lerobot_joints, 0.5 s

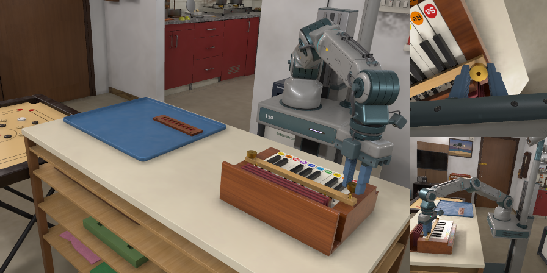R joints -27 63 31 43 -28 78 -110, 613 428 131, 0 0 -100, 36 93 0, 26. Torso joints 521. Base. Camera 1399 658 551, -70 -60 -39, -66 75 4
{"j1.pos": -26.9, "j2.pos": 63.5, "j3.pos": 31.4, "j4.pos": 43.4, "j5.pos": -28.3, "j6.pos": 78.3, "j7.pos": -110.4, "grip.pos": 23, "t1.pos": 521.2, "forward.pos": 0.0, "left.pos": 0.0, "turn_left.pos": 0.0}

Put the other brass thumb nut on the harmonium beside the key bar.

{"j1.pos": -26.7, "j2.pos": 64.1, "j3.pos": 31.2, "j4.pos": 44.4, "j5.pos": -28.5, "j6.pos": 76.9, "j7.pos": -110.1, "grip.pos": 0, "t1.pos": 521.2, "forward.pos": 0.0, "left.pos": 0.0, "turn_left.pos": 0.0}
